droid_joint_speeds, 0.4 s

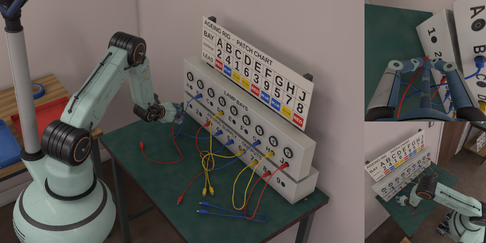R joints -27 55 109 15 -46 53, 581 264 841, 80 22 -56, 51 -74 43, 4, tips 0 -12 144, 4 2 141, -11 8 145. Torso joints 312. Base. Camera -317 -1074 2090, 44 64 -63, 82 -57 0

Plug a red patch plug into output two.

[0.12, 0.14, -0.27, 0.14, 0.03, 0.00, 1.00, 0.000, -0.004, 0.003, -0.006, -0.003, -0.006, 0.001, 0.005, 0.002, 0.000, 0.000, 0.000, 0.000]
